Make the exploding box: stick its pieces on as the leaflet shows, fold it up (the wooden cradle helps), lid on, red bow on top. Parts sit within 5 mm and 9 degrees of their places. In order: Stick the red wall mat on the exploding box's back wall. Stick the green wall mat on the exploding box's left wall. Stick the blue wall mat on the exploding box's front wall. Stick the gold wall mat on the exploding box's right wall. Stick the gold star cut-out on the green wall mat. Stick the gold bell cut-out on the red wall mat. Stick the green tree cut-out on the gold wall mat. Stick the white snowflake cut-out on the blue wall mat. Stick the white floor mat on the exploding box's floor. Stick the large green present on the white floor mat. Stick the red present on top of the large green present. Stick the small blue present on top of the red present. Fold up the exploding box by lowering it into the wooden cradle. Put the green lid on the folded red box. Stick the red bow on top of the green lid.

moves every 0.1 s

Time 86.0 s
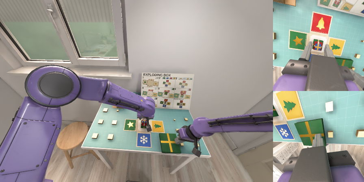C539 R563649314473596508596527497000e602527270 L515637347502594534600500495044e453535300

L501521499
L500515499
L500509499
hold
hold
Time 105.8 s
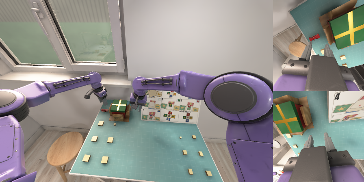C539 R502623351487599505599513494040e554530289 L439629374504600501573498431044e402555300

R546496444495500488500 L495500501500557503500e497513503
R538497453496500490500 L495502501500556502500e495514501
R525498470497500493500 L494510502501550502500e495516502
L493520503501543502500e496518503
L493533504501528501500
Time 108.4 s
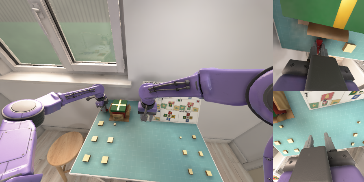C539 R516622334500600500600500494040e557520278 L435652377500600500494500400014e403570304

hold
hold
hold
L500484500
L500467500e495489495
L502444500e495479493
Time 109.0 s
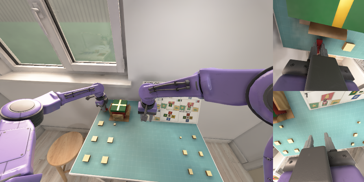C539 R516622334500600500600500494040e557520278 L435649376500600500494500400014e402568304

L508431499e498474493
L525431497e507471497
L544442494
L564462491
L574480490
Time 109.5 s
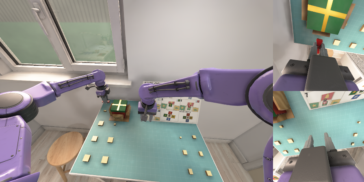C539 R516622334500600500600500493040e557520278 L447625375500600501494501400014e406558303

L572496490e536493516
L561506492
L540512494
L520514497
L506510499
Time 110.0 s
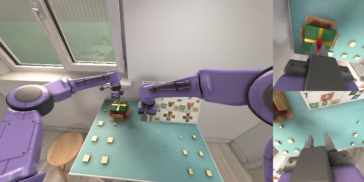C539 R516622334500600500600500494040e557520278 L468626372500600500494500400014e417556308

hold
hold
L500501500
hold
hold
L499504500
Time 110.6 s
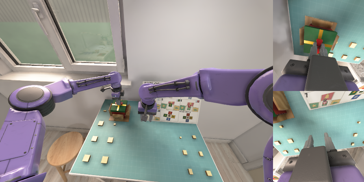C539 R516622334500600500600500494040e557520278 L469628373500600500494500400014e417557308

L499508500500499500500
L499512499
L499512499
hold
L500504500
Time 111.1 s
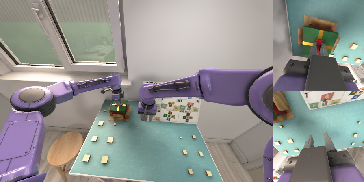C539 R516622334500600500600500493040e557520278 L469631373500600500495500400014e417558309

hold
hold
L500501500500500500516
L500498500
L500489501
L500477499
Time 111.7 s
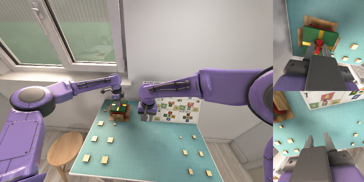C539 R516622334500600500600500494040e557520278 L469631372500600500495500400030e417557308

L500469493
L499466484
L498469468e479481483
L497473453499500500520e470481477
L496478441e466482473
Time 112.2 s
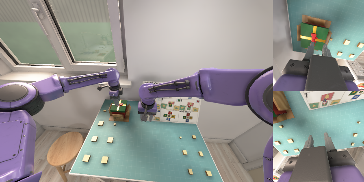C539 R516622334500600500600500494040e557520278 L468619364500600501495501400044e411550303

L495480438499500500526e467483471
L496484444e472486473
L497487454e478490478
L498492471
hold
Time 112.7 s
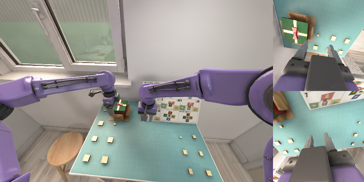C539 R516622334500600500600500493040e557520278 L467612344500600501495501400070e401545294

L499499495
hold
hold
hold
hold
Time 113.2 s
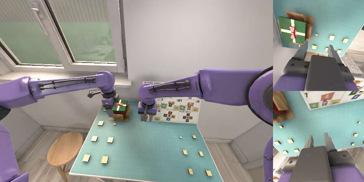C539 R516622334500600500600500494040e557520278 L467612343500600500495500400070e400545293

hold
hold
hold
hold
hold
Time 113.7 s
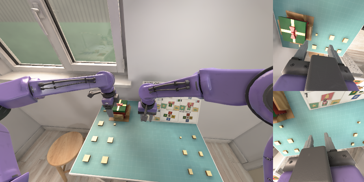C539 R516622334500600500600500494040e557520278 L467612343500600500495500400070e400545293

done
